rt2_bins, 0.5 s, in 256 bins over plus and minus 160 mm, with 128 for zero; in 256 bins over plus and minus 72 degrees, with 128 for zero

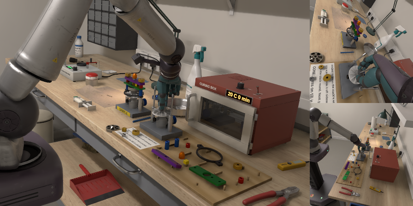R 569 115 107, 0 0 -100, 65 76 0, 17, tips 16 33 124, 24 65 125, 6 65 125, -10 40 62, -21 39 56. Base. Camera -97 -702 456, 58 75 -31, 80 -59 7

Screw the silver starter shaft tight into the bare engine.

0 128 128 128 128 128 94 250 128 128 128 128 128 128 128 128 128 128 128 125 127 128 126 128 128 128
